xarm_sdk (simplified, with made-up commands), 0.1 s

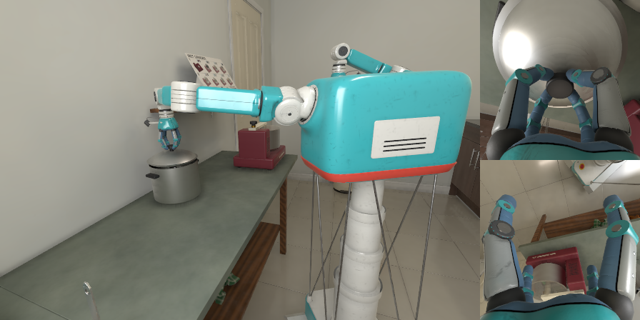R 409 -89 384, 0 0 -100, 0 100 0, 126, tips 0 -73 123, 72 0 123, 0 72 123, -72 0 123. L 351 701 235, 0 0 -100, 79 61 0, 28, tips 0 20 121, 20 0 122, 0 -22 122, -22 0 122. Base. Camera -699 521 467, 95 -11 -29, -13 -99 -5
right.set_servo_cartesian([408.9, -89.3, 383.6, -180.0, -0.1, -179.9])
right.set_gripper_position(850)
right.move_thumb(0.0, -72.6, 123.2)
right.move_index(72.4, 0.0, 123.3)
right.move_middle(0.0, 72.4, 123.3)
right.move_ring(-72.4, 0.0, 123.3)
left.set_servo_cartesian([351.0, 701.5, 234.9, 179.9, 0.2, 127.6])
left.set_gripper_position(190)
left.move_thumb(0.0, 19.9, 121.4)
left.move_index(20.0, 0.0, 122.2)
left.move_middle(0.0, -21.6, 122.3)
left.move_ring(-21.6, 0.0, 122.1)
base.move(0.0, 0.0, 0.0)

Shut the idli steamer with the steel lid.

right.set_servo_cartesian([409.1, -89.5, 383.4, -180.0, -0.1, -179.9])
left.set_servo_cartesian([351.3, 700.8, 234.5, 179.8, 0.2, 127.5])
left.set_gripper_position(92)
left.move_thumb(0.0, -5.8, 105.4)
left.move_index(-17.7, 0.0, 93.3)
left.move_middle(0.0, 17.2, 93.4)
left.move_ring(16.2, 0.0, 94.2)
base.move(0.1, 0.0, 0.0)
